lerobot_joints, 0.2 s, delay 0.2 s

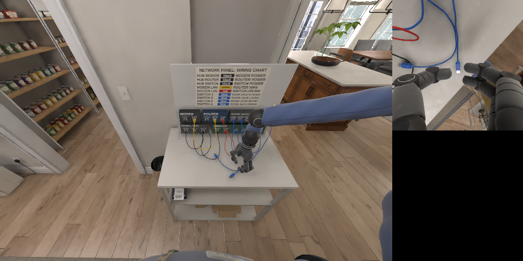R joints 100 49 -124 121 -62 -4 -51, 600 -270 95, -5 6 -100, -87 -49 1, 23, tips 0 -23 159, 15 22 161, -15 22 160. Torso joints 851. Base. Head 0 42. Camera 140 -7 813, 74 0 -67, 0 -100 0
{"j1.pos": 100.1, "j2.pos": 48.7, "j3.pos": -123.8, "j4.pos": 120.6, "j5.pos": -62.1, "j6.pos": -3.8, "j7.pos": -51.3, "grip.pos": 15, "thumb_x.pos": 0.0, "thumb_y.pos": -23.4, "thumb_z.pos": 158.6, "index_x.pos": 15.2, "index_y.pos": 21.7, "index_z.pos": 160.6, "middle_x.pos": -15.2, "middle_y.pos": 21.6, "middle_z.pos": 160.5, "t1.pos": 851.2, "forward.pos": 0.0, "left.pos": 0.0, "turn_left.pos": 0.0, "pan.pos": 0.0, "tilt.pos": 42.1}

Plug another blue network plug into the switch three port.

{"j1.pos": 97.7, "j2.pos": 45.4, "j3.pos": -124.9, "j4.pos": 122.7, "j5.pos": -60.4, "j6.pos": -7.0, "j7.pos": -60.1, "grip.pos": 15, "thumb_x.pos": 0.0, "thumb_y.pos": -23.6, "thumb_z.pos": 158.5, "index_x.pos": 15.2, "index_y.pos": 21.8, "index_z.pos": 160.5, "middle_x.pos": -15.2, "middle_y.pos": 21.8, "middle_z.pos": 160.4, "t1.pos": 850.9, "forward.pos": 0.1, "left.pos": 0.0, "turn_left.pos": 0.0, "pan.pos": 0.1, "tilt.pos": 42.0}
